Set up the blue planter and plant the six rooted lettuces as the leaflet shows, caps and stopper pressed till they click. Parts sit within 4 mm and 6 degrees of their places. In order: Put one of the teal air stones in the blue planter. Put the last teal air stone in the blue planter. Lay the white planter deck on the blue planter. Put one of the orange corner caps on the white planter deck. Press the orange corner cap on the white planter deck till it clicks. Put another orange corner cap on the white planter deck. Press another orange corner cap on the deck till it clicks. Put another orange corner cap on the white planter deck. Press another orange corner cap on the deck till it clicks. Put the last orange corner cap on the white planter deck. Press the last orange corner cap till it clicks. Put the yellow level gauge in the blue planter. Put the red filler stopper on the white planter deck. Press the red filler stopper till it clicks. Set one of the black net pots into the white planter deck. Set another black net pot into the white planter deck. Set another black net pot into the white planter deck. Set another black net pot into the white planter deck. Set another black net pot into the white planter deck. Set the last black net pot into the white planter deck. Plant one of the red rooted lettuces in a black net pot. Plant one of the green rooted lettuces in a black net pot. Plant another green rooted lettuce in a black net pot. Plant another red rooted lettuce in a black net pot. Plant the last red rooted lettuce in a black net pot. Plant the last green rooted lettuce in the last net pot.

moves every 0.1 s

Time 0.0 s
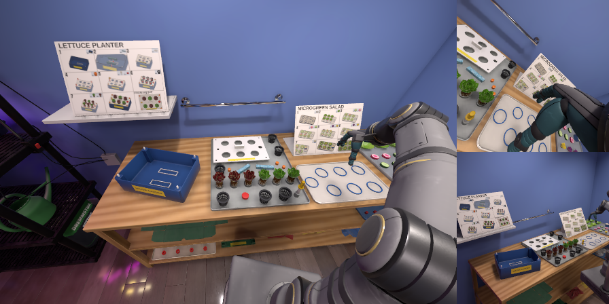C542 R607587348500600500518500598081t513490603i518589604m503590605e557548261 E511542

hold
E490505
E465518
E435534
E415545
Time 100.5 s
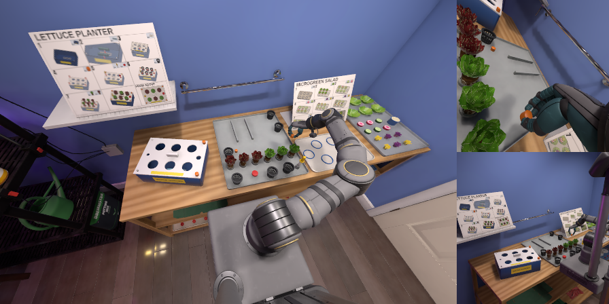C555 R595657392500600500432500573011t513527604i520551605m505550605e595600300 E487555

B492556499
B491562498
B491565498
B491564498
B491560498
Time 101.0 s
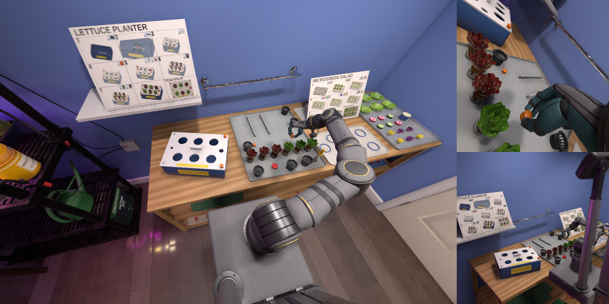C555 R595656392500600500432500573011t513527604i520551605m505550605e596600300 E487555

Rt499509497 B492554498
R501500501 B494545499
B496533499
B497520499
hold
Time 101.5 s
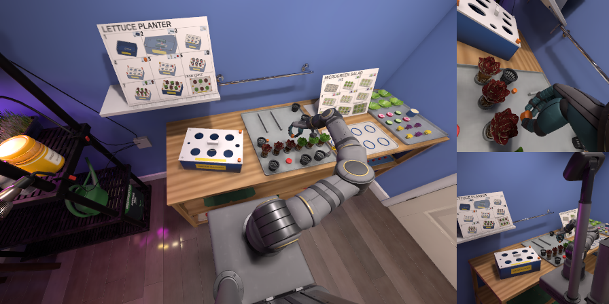C555 R596656392500600500432500573011t512527604i520551605m505550605e596600300 E487555

hold
hold
hold
Rt501509498
hold
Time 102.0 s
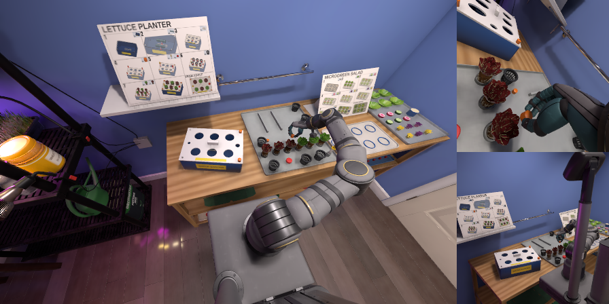C555 R595657392500600500432500573011t512527604i520551605m505550605e595600300 E487555

hold
R495487499
R488477497500501500500
R471478492500502500500
R454489487500503500500
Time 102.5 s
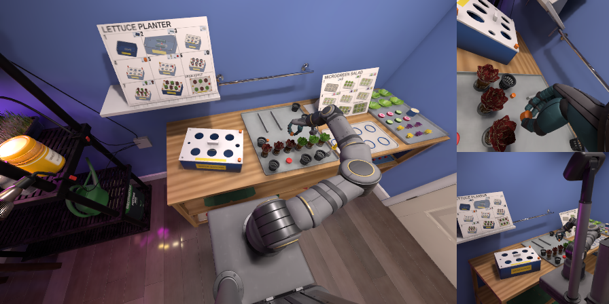C555 R591651391500600500433500574011t512527604i520551605m505550605e596595297 E487555

R442497484500504500500
R440499483500504500500e499475482
R440500482500504501500
R440500483500504501500
R440500484500504501500
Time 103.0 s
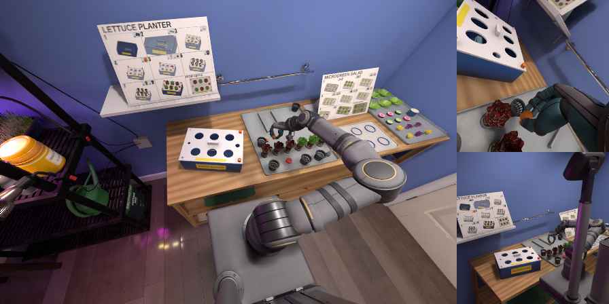C555 R564650383500600500438500578011t512527604i520551605m505550605e594582290 E487555

R440500485499504501500
R439500487499504501500
R439500490500504500500t502510497
R439500494500504500500
R439499497500504500500
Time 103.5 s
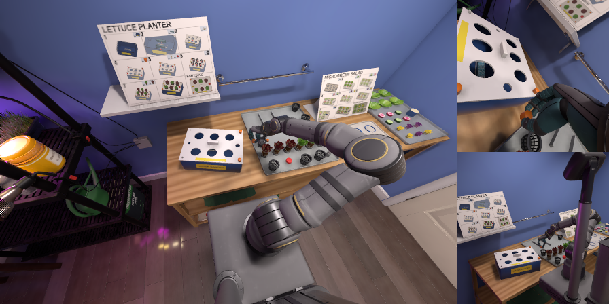C555 R536650377500600500443501582011t513527604i520551605m505550605e581565295 E487555

R438500501500505501500
R438500505500505500500
R439500509500505500500e443485522
R440498513500504500500e445492520
R441498516500504501500e448498520
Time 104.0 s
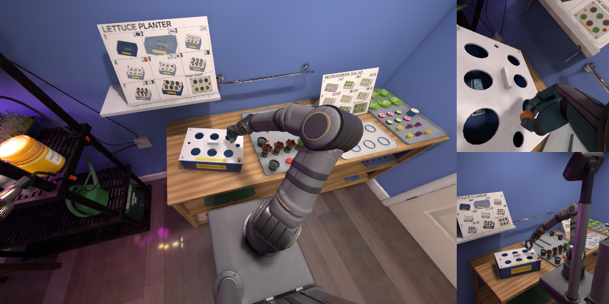C555 R508650380500600499450501586011t513527604i520551605m505550605e555555306 E487555

R441498520501504500500e449503520
R443499523501505500500
R444500526501504500500
R445500528500504500500
R446500529500504500500
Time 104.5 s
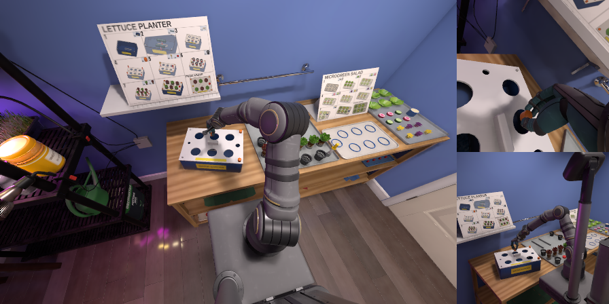C555 R481650390500600499456501590011t513527604i520551605m505550605e535560316 E487555

R446500530500505500500
R446500530501504500500
R446501530501504500500
R449502528501504500500
R462510521
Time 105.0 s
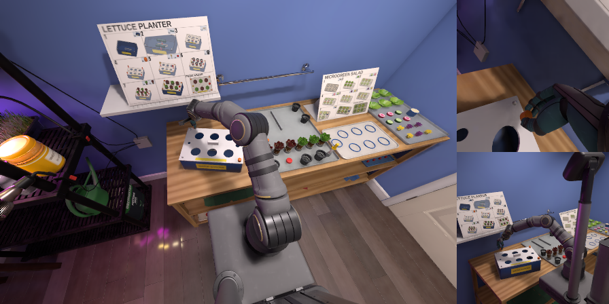C555 R456650404500600499462501593011t513527604i520551605m505550605e518578326 E487555

R477517513501502500500
R491515507
hold
hold
hold
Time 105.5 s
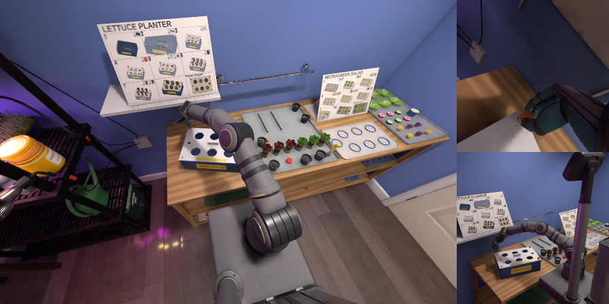C555 R449654407500600500464500593011t513527604i520551605m505550605e512587327 E487555

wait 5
R502499500
hold
hold
hold
R501503499500500501500
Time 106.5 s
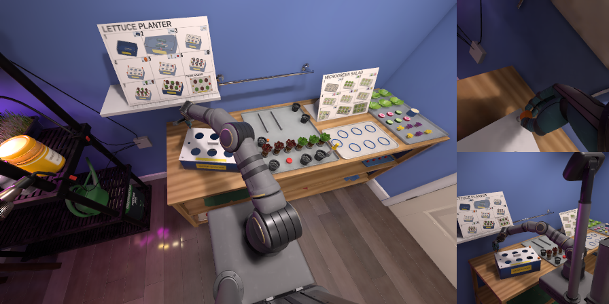C555 R450654407500600500464500593011t513527604i520551605m505550605e512587327 E487555

R501506499500500502500
R502509500
R501510500t500510497m501495498
R501507500
hold
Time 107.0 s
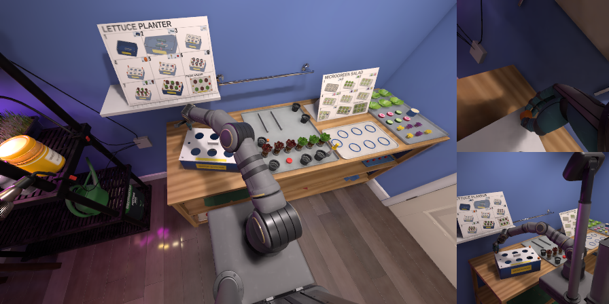C555 R450658407498600500464499593011t513527604i520551605m506550605e512587328 E487555

hold
hold
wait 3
Rt500505499i500497499m500497499
Rt501500500i500499500m500499500
Rt500499500i500501500m500501500
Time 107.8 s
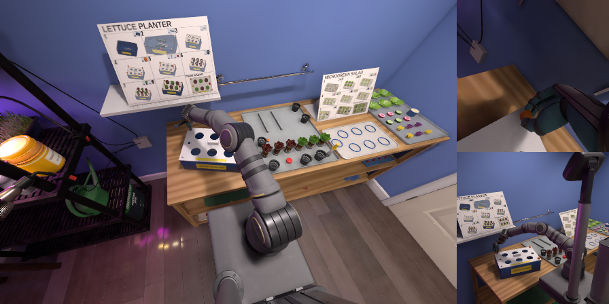C555 R450658407498600500464499593012t513526604i520551605m506551605e512587328 E487555

Rt500498500i500502500m500502500
Rt500498500i500502500m500502500
Rt500497500i500503500m500503500
Rt500499500i499502500
hold
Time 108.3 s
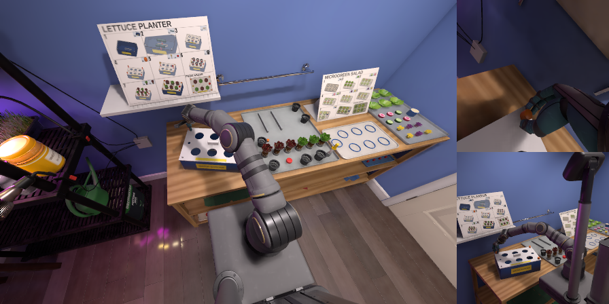C555 R450658407498600500464499593019t513523604i520555605m506554605e512587328 E487555

Rt500499500i500501500m500502500
hold
R501496500
R501489500500500499500i500501500
R501486499t500504500i500495500m499494500
hold
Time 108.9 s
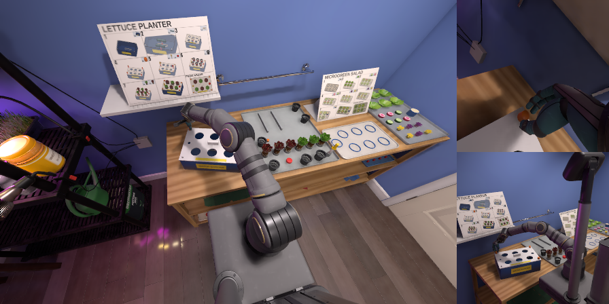C555 R450655407499600500464500593020t513523604i520556605m506555606e513586327 E487555

Rt500504500i500495500
Rt500504500i500495500m500494500
Ri500495500m500495500
Rt500503500i500494500m500494500
Rt500504501i500494500m500494500
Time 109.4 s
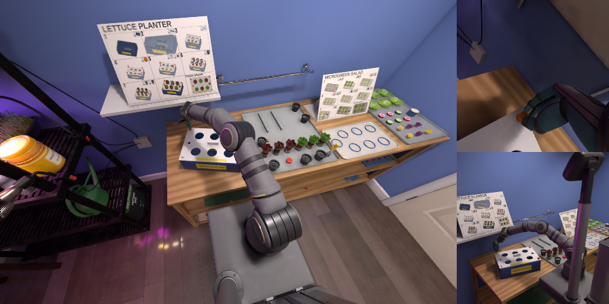C555 R450655407499600500464500593005t513529604i520547606m505546606e513586327 E487555

Rt500504500i500494499
Rt500505500i500496499
Rt500506500
R501501500t500504499i499499500m500498499
R501505500t501511496i498495499m499495497
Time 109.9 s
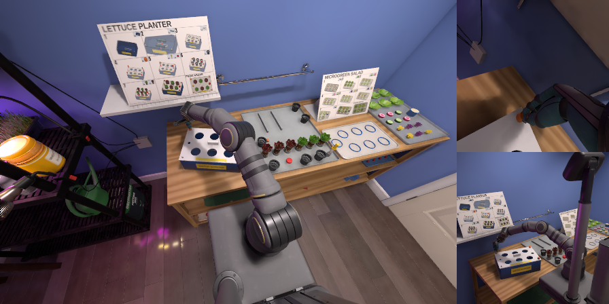C555 R450655407499600500464500593000t513534605i520542605m505542606e513586327 E487555

R501509500t501512495i498494498m499494496
R500511500t500503499i499497499m500498499
R501512500499500499500
R501512499
Rt501507498i499497499m500498499
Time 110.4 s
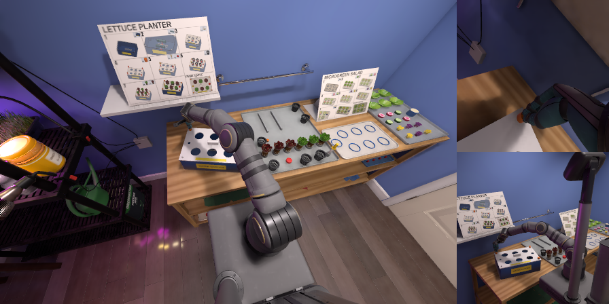C555 R450656408499600501464499593000t513534605i519541605m505540605e512587328 E487555

Rt502516493i498493497m499494496
Rt503524488i497490495m499490494
Rm499491494
R501507498t503516492i498492496m500492496
R502500499t502512495i499494497m500496498
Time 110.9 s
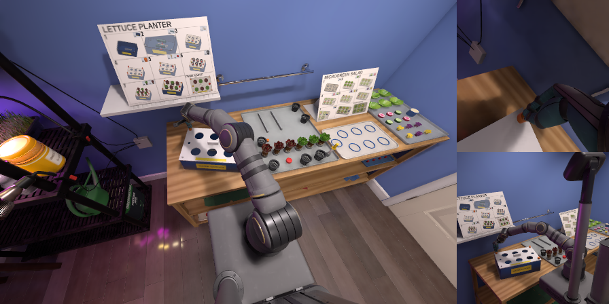C555 R450656408499600501464499593000t513537603i519540605m505538604e512587328 E487555

R506491499t502513495
R513481499t501511496
R528477499500501500500t501508496i498496498m500498498e523474498
R546483500500503500500t500496499i500504500m500508500e533469497
R558491500500503500500t500483501i500516501m501519502
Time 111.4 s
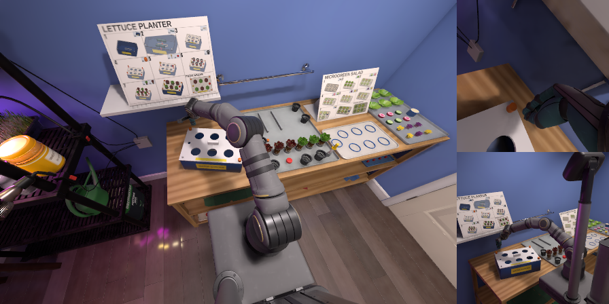C555 R459650407500600500465500594000t513537603i521542605m505541604e519579326 E487555

R564495500500503500500t499480502i500517501m501521502
R565496499499503500500i500514500m500515501
R565496499499503500500i499509500
R564496500499503500500t500496500
R564496500499503500500
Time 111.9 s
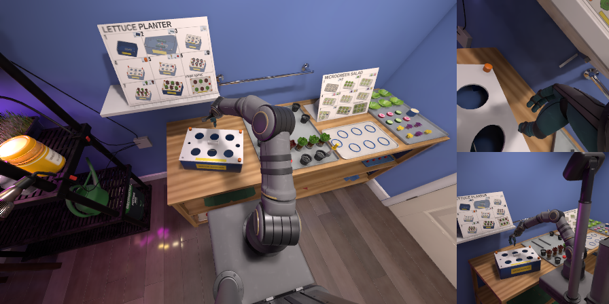C555 R488648407499600500470500595031t512518605i520561606m505561605e536567322 E487555

R564496500499503500500
R564496499500503499500
R564496499500503499500
R563496500500504500500e537499488
R564496500e538502488
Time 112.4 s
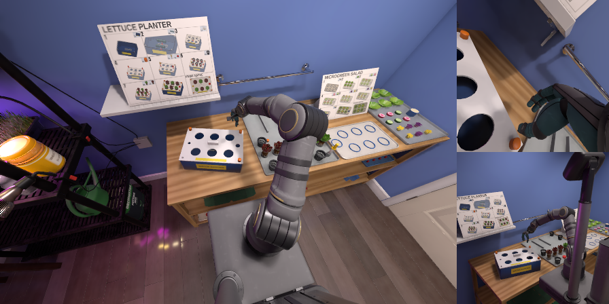C555 R518646407500600500475500597032t513517605i520562606m505561605e552563317 E487555

R564496500499503500500e537504488
R564499500499503500500e534506488
R563502500500504500500e534510489
R562510500500503500500e532514491
R560518499500503500500e530518495
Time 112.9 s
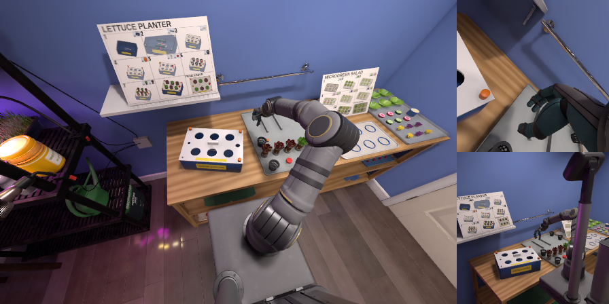C555 R544646406500600500479500598032t513517605i520562606m505561605e568567311 E487555

R554530500e527523499
R545541500500502500500e523527503
R534550500500502500500e518531508
R524556500e513533511
R514555499e508531512
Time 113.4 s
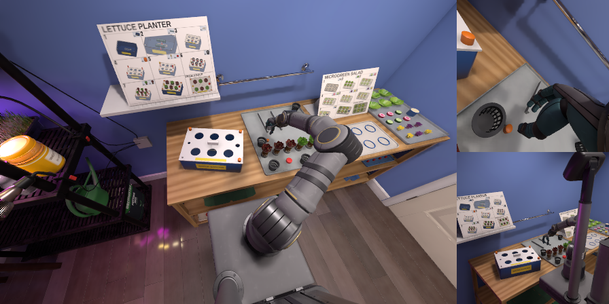C555 R567665406499600499483500598032t513517605i520562606m505561605e578580313 E487555

R506547499e503526512
R502531500e500517509
R501516500e499508505
Re499502502
R500500500
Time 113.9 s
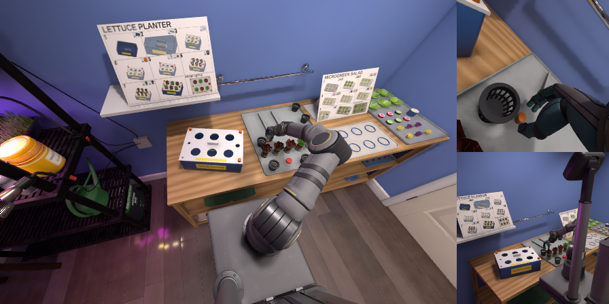C555 R569679406499600500483500598032t513517605i520562606m505561605e579588317 E487555

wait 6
R499500500
hold
hold
hold
R500504500500500499500
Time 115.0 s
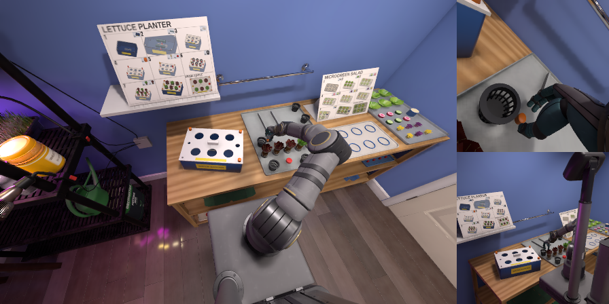C555 R569679406499600500483500598032t513517605i520562606m505561605e579587317 E487555

R499508500t500503500i500497500m500497500
R499513500t500506499i500497499m500498499
R499513501t500503500i500497500m500498500
R500509500
R500504500
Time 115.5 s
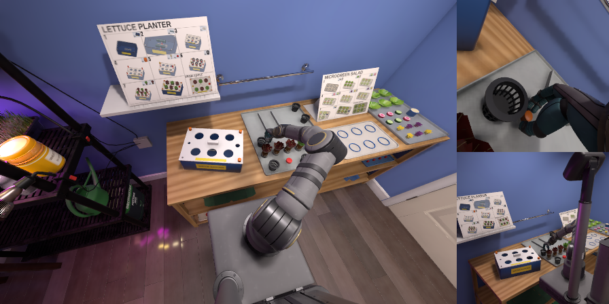C555 R568684406500600500483500598026t513520605i520559606m505559605e578590319 E487555

hold
Rt500503500i500496500m500497500
Rt500505500i500494500m500492500
Rt500505500i500494500m500495500
Rt500505500i500493500m500494500
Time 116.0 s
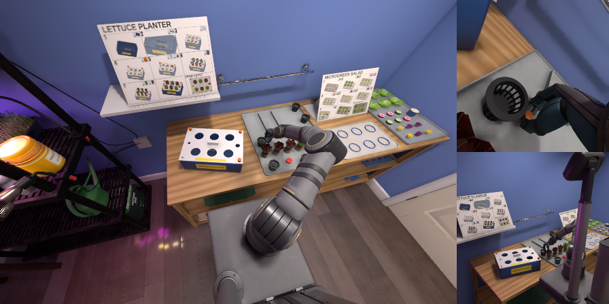C555 R568684406500600500483500598016t513525605i520553606m505553605e578590319 E487555

Rt500505500m500495500
R500500500t500503500i500498500m500498500
Rt500505499i500498499m500499499
Rt501509497i499496498m500497498
Rt501512496i499495498m500495497
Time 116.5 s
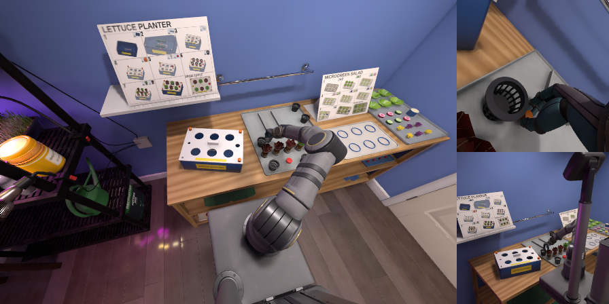C555 R568684406500600500483500598012t513527605i520550606m505552605e578590319 E487555

Ri499495498
Rt501511497i499493498m500493498
hold
hold
hold
